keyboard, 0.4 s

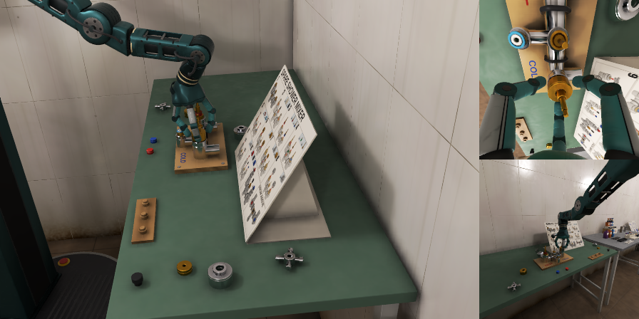R -147 600 1198, 15 99 -7, 89 -16 -42, 50, tips 0 -33 152, 29 17 152, -29 17 152. Base. Camera 1544, -2 50 87, 100 5 0

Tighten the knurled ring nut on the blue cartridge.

> q50 x1
